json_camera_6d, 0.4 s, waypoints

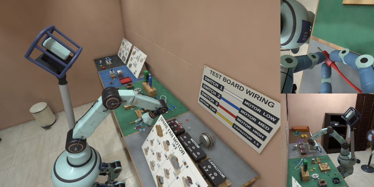R -12 252 1070, -62 65 44, 78 48 40, 11, tips 0 -13 143, 13 6 144, -13 5 144. Base. Camera 899, -9 -80 -59
{"arm": {"position": [-0.012, 0.252, 1.070], "rotation": [-0.052, -0.588, 0.808, 0.784, 0.477, 0.397], "gripper": 0.011, "thumb": [0.000, -0.013, 0.143], "index": [0.013, 0.006, 0.144], "middle": [-0.013, 0.005, 0.144]}, "base": [0.000, 0.000, 0.000]}

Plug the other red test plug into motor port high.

{"arm": {"position": [-0.013, 0.248, 1.067], "rotation": [-0.052, -0.587, 0.808, 0.782, 0.479, 0.398], "gripper": 0.000, "thumb": [0.000, -0.012, 0.143], "index": [0.007, 0.004, 0.142], "middle": [-0.007, 0.004, 0.142]}, "base": [0.000, 0.000, 0.000]}
